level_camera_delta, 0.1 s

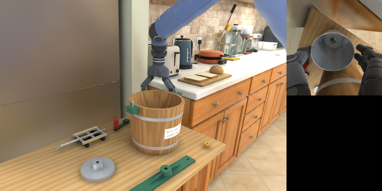R 80 370 1008, 1 100 -1, 94 -1 -34, 128, tips 0 -76 177, 15 75 178, -15 74 178. Base. Camera 513, 1 34 94, 100 -2 0

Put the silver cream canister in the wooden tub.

R500500500500500500493t500507500i500495500m500495500 B500500500
